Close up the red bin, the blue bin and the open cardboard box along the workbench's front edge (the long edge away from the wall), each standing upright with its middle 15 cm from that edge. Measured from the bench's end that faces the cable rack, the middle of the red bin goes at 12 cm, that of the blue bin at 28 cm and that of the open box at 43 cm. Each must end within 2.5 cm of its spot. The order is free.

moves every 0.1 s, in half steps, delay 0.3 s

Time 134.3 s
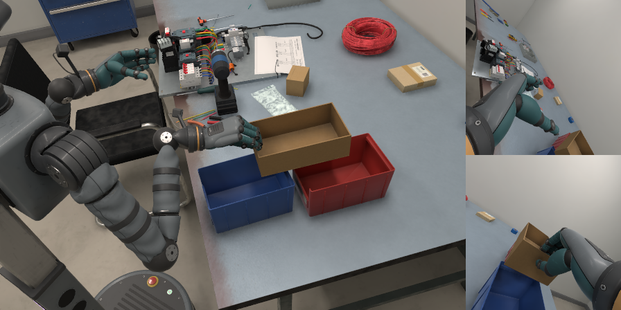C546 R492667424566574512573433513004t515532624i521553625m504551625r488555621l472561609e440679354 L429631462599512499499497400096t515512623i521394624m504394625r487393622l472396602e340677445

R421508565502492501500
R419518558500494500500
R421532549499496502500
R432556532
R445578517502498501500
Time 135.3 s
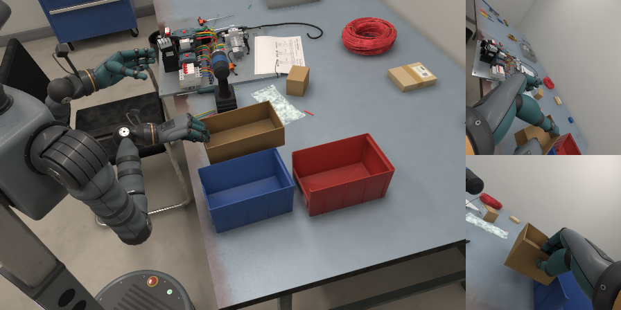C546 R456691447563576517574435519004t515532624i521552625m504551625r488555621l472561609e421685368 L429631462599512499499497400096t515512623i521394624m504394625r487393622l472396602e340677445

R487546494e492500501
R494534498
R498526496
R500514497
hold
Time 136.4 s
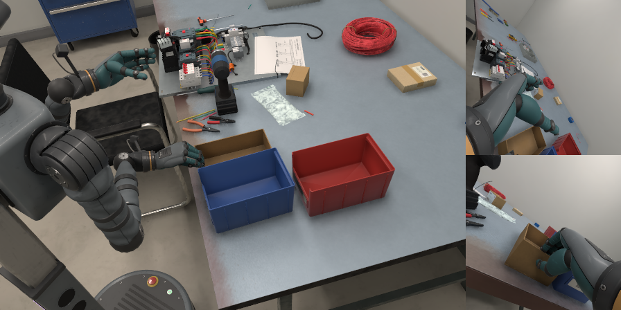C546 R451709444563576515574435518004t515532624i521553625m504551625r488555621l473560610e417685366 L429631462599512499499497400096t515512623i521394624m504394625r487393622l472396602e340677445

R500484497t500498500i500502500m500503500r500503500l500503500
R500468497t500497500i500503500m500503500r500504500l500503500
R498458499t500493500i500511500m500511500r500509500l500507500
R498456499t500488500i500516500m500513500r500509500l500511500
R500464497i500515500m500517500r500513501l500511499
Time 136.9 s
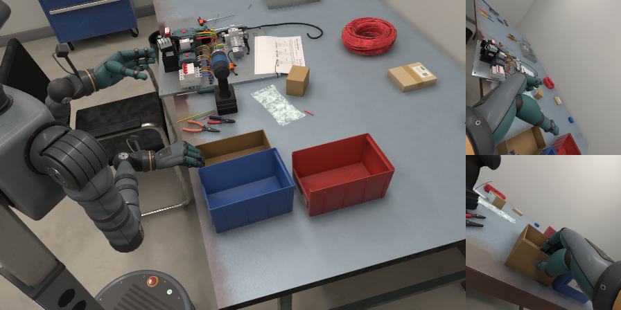C546 R451707444563576515574435518010t515530624i521555626m504554625r488558621l473563610e417685366 L429631462599512499499497400096t515512623i521394624m504394625r487393622l472396602e340677445

R500476497t500495500
R498488499t501500500
R500496500
hold
hold
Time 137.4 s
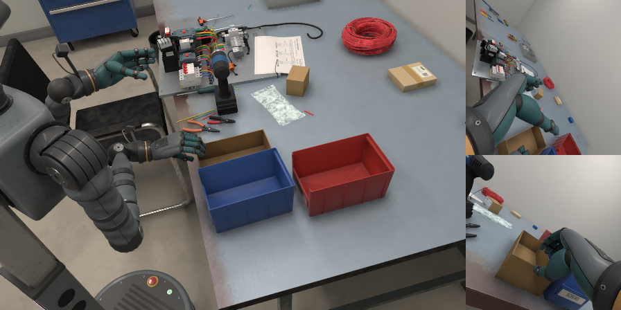C546 R451698444563576515574435518040t514518624i521573625m504573625r488573622l473576609e417685366 L429631462599512499499497400096t515512623i521394624m504394625r487393622l472396602e340677445

hold
hold
hold
R500500497
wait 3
R498496499 L498494499
R498484499e505484504 L498484499e500484500
R498468499e506466505 L500468497e497466500
R500454497e503458503 L500454497e502456501
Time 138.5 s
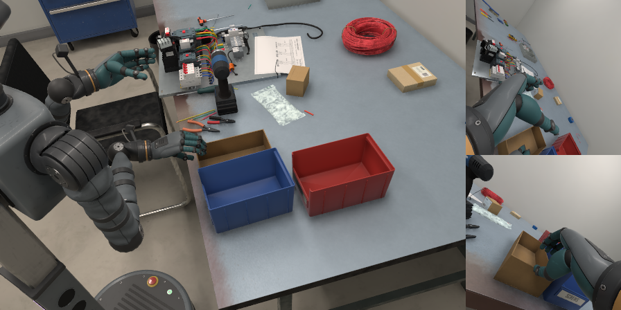C546 R451698444563576515574435518039t515519624i521574625m504574625r488574622l473576609e417685366 L429631462599512499499497400096t515512623i521394624m504394625r487393622l472396602e340677445

R500446497e499458504 L500446497e511454506
R500450497e499460504 L500450497e507456504
R500458500e500460503 L498458499e502458501
R500462500e500460503 L498462499e497460500
R498462499e500460503 L498462499e496460499
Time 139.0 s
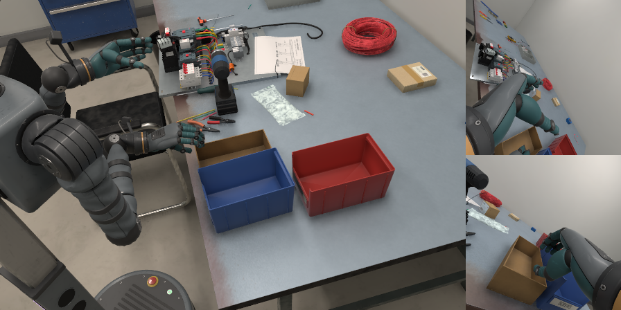C546 R451687444563576515574435518039t515519624i521574625m504574625r488574622l473576609e417674367 L429619462599512499499497400096t515512623i521394624m504394625r487393622l472396602e341666446

R500462497e500460503 L500462497e494460498
R500472497e502460501 L498472496e487464494
R500488497e502476501 L498488496e488480496
hold
R498498499
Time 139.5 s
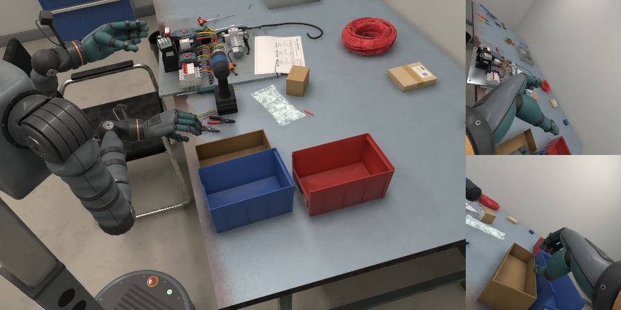C546 R451676444563576515574435517039t515519624i521574625m504574625r488574622l473576609e417663367 L429609462599512499499497400096t515512623i521394624m504394625r487393622l472396602e340655445

L500496500
hold
R501498496502502501500
R519498487507506504500
R540500476515510504500
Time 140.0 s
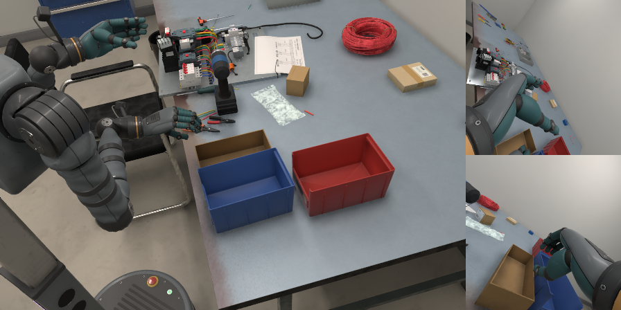C546 R451676444563576515574435518039t515519624i521574625m504574625r488574622l473576609e417662366 L429608462599512499499497400096t515512623i521394624m504394625r487393622l472396602e340654445

R563500467522516505500
R578500461528520507500
R583500459529522508500
R581502461529522508500e529494480
R582504463528522507500e530494486
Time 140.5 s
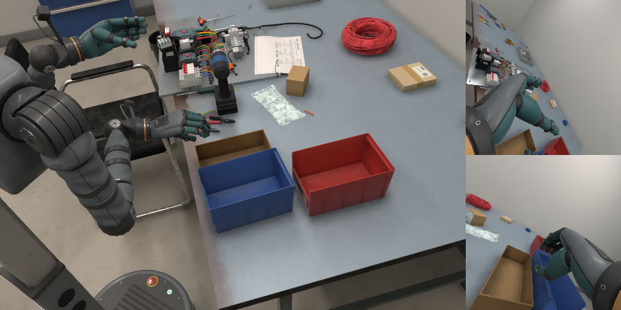C546 R462676439562576519578437502039t515519624i521574625m504574625r488574622l473576609e422662361 L429608462599512499499497400096t515512623i521394624m504394625r487393622l472396602e340654445

R580506465528522507500e524496489
R579506464529524508500e520496491
R578504461531524507500
R580504459529522506500
R577502457529522506500
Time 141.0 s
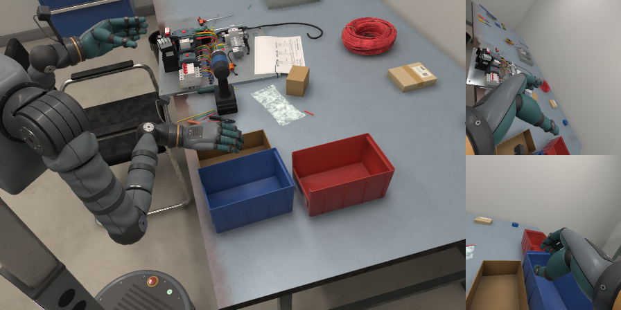C546 R485677429560575528579448469039t515519624i521574625m504574625r488574622l473576609e429661356 L429608462599512499499497400096t515512623i521394624m504394625r487393622l472396602e340654445

R576500454529522506500
R576498451529522506500
R575498450529522506500
R573500451530522504500
R574502454530522504500e527492502
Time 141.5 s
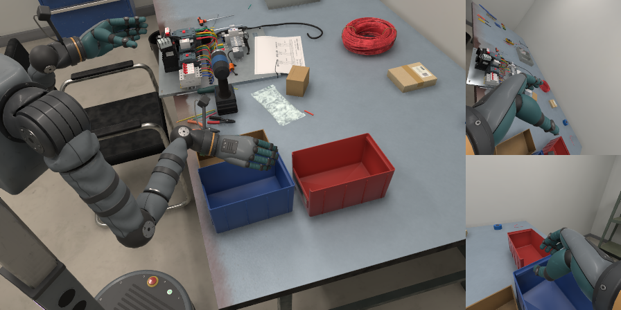C546 R507678418562570535572466440039t515519624i521574625m504574625r488574622l473576609e433659354 L429608462599512499499497400096t515512623i521394624m504394625r487393622l472396602e340654445

R575504455530522504500
R575508458530522504500
R573514464529520506500
R570518474529520506500
R566524482531518507500
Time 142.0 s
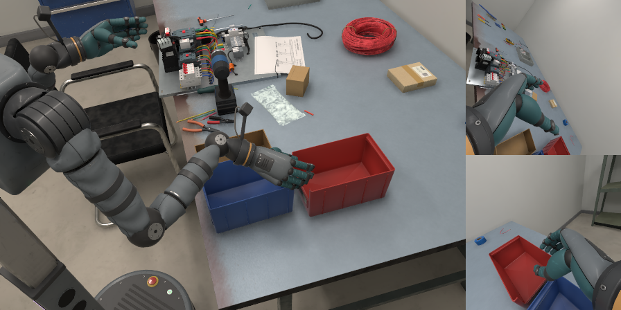C546 R529679405567562541558490419039t515519624i521574625m504574625r488574622l473576609e440657355 L429608462599512499499497400096t515512623i521394624m504394625r487393622l472396602e340654445

R558528493528514507500 L496500499
R544528500523512506500
R523518503
R504504501503502503500
hold
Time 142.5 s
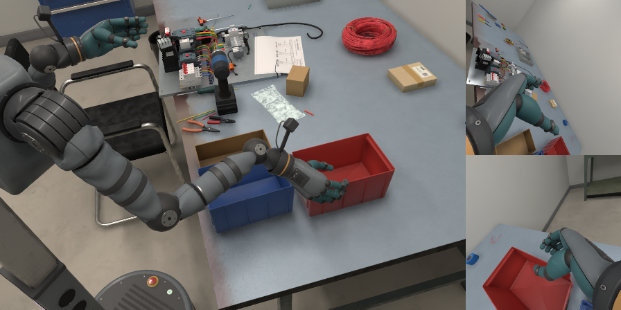C546 R548686400571554546544517412039t515519624i521574625m504574625r488574622l473576609e449654363 L429608462599512499499497400096t515512623i521394624m504394625r487393622l472396602e340654445

hold
hold
hold
hold
hold
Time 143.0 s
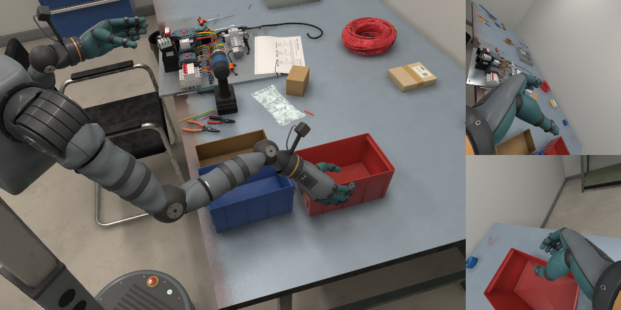C546 R550687401571553547542521412039t515519624i521574625m504574625r488574622l473576609e449653364 L429608462599512499499497400096t515512623i521394624m504394625r487393622l472396602e339654445

R497496500
hold
R497498500
hold
R496510499t500506500i500495500m500496501r500495500l500494500
R496532499
R497546500t500506500i500495500m500495500r500494500l500495500
R497544500t500505500i500495500m500494500r500494500l500495500
R496530499t500504500i500495500m500494500r500494500l500495500
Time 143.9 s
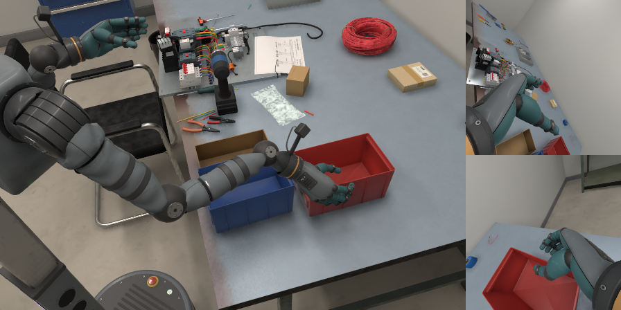C546 R550689401570553547542521412034t515522624i521571626m504572625r488571622l473573609e449653365 L429608462599512499499497400096t515512623i521394624m504394625r487393622l472396602e340654445

R496512499t499504500i500494500m500495500r500494500l500496500
Rt499504500i500494500m500494500r500494500l500496500
Rt500504500i500494500m500494500r500494500l500496500
Rt500505500i500494500m500494500r500494500l500496500
Rt500505500i500494500m500494500r500494500l500496500
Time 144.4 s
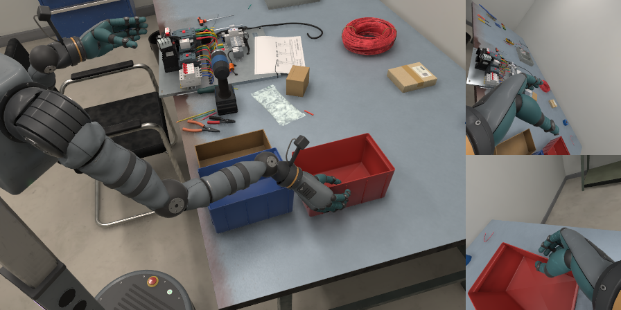C546 R550698401571553547542521412017t515530624i521562626m504563626r488561622l473565609e450653368 L429608462599512499499497400096t515512623i521394624m504394625r487393622l472396602e340654445

Rt500505500i500494500m500494500r500494500l500496500
Rt500505500i500494500m500494500l500496500
Rt500505500r500499499l500496500
Rt501509496i500495497m501497498r500497499l500492500
Rt502520491i499490495m501495496r500497498l500492500
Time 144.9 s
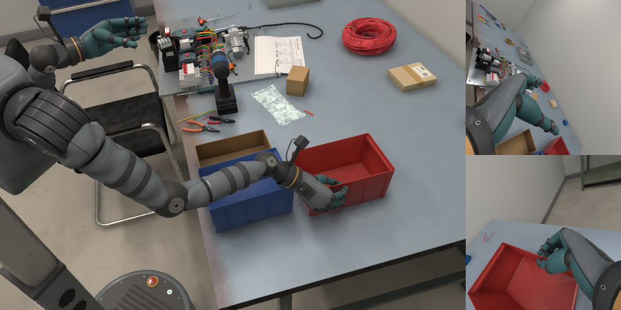C546 R550698401571553547542521412002t515536625i521553626m504554626r488553622l473559609e450653368 L429608462599512499499497400096t515512623i521394624m504394625r487393622l472396602e340654445

Rt504529486i499486493m501493495r501496498l500494500
Rt503527488
hold
Rr500497499
Rl501499500
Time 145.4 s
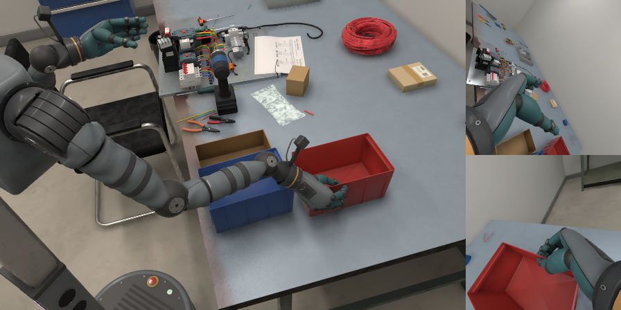C546 R550698401570554546542521412000t515538624i523551625m504552625r488552621l473550609e450653368 L429608462599512499499497400096t515512623i521394624m504394625r487393622l472396602e340654445

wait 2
R497490500
R497476500
R498462499501500498500
R498454499
R496458499
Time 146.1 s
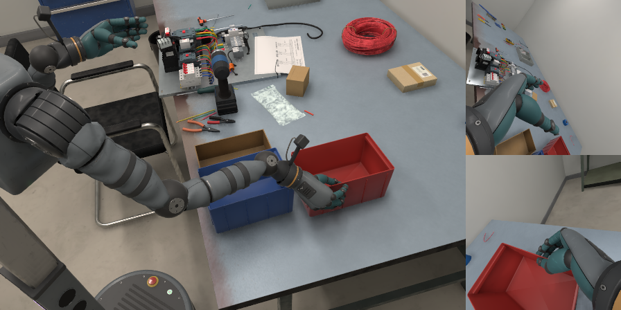C546 R550696401570554546542521412000t515538624i524551625m504552625r487552622l473550609e449653367 L429608462599512499499497400096t515512623i521394624m504394625r487393622l472396602e339654445

R496476499t504527488m500494497l501498499
hold
R498496499
hold
hold
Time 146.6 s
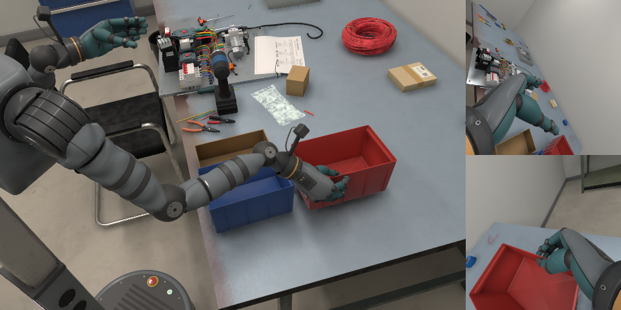C546 R550689401571554546542520412000t515538624i524551625m504552625r487552621l473549609e449653365 L429608462599512499499497400096t515512623i521394624m504394625r487393622l472396602e339654445

hold
R497496497
R497496497504500498500
hold
Ri496486493
hold
R497496497
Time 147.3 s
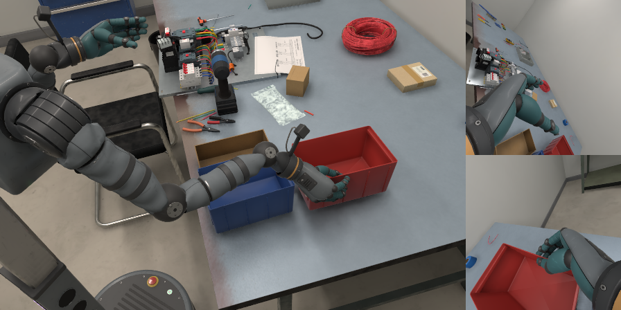C546 R550689401571553547542521412000t515538624i524551625m504552625r487552621l473549609e449654365 L429608462599512499499497400096t515512623i521394624m504394625r487393622l472396602e339654445

R501498477503506500500
R506502451503514500500
R509506425501518498500e508494478
R508506408501520498500
R503504399503518500500t505528488r501496499
R499500396501516498500
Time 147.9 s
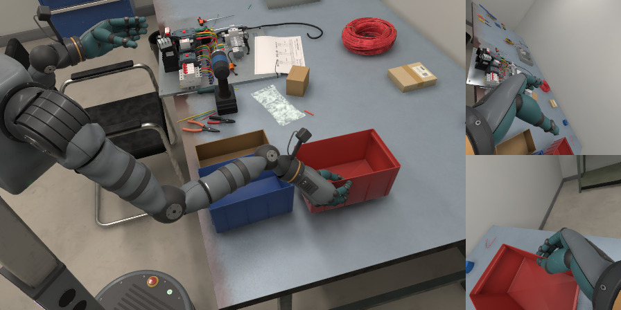C546 R552690394574553542536521409000t515538624i523550625m504552625r487552621l473549609e449653362 L429608462599512499499497400096t515512623i521394624m504394625r487393622l472396602e339654445

R490496402501512498500
R478494410503508497500
R451496427
R422498441
R403496457
